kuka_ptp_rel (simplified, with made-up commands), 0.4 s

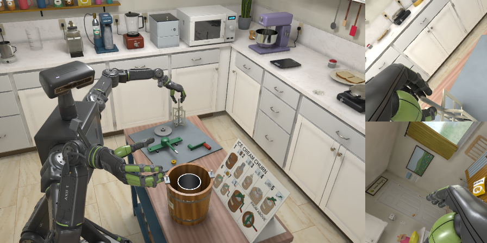R joints 55 67 13 127 38 -90 127, 408 -435 1455, 95 26 15, 27 -96 -4, 96, tips 15 -12 123, 21 106 124, 4 106 125, -13 107 122, -28 104 102. L joints 49 91 -59 62 122 -43 -40, 431 690 991, 14 1 -99, -99 -6 -14, 20, tips 15 -29 124, 21 -64 125, 4 -64 125, -13 -65 122, -27 -67 110. Torso joints 451. Base. Camera 489 -1047 1946, -1 84 -54, 100 3 1

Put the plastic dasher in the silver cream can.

L: GRIP(9.9)
L: SET_thumb({thumb_x 0.1, thumb_y -5.1, thumb_z 0.0})
L: SET_index({index_x 0.0, index_y 3.9, index_z 0.0})
L: SET_middle({middle_x 0.0, middle_y 4.9, middle_z 0.0})
L: SET_ring({ring_x 0.0, ring_y 4.9, ring_z 0.0})
L: SET_little({little_x -0.1, little_y 5.8, little_z 0.0})
